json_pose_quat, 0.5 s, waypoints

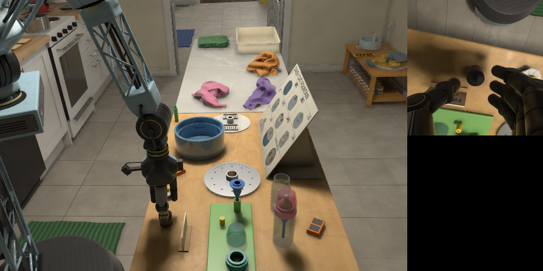R 462 -361 77, -1 0 -100, 26 97 0, 53, tips 0 -39 176, 30 37 178, 0 37 178, -30 37 178. Base. Camera 316 -1201 804, 27 82 -51, 94 -34 -5
{"arm": {"position": [0.462, -0.361, 0.077], "rotation": [0.006, -0.131, -0.991, -0.001], "gripper": 0.053, "thumb": [0.000, -0.039, 0.176], "index": [0.030, 0.037, 0.178], "middle": [0.000, 0.037, 0.178], "ring": [-0.030, 0.037, 0.178]}, "base": [0.000, 0.000, 0.000]}

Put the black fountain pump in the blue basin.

{"arm": {"position": [0.462, -0.360, 0.039], "rotation": [0.005, -0.131, -0.991, 0.000], "gripper": 0.056, "thumb": [0.000, -0.041, 0.176], "index": [0.030, 0.039, 0.178], "middle": [0.000, 0.039, 0.178], "ring": [-0.030, 0.039, 0.178]}}
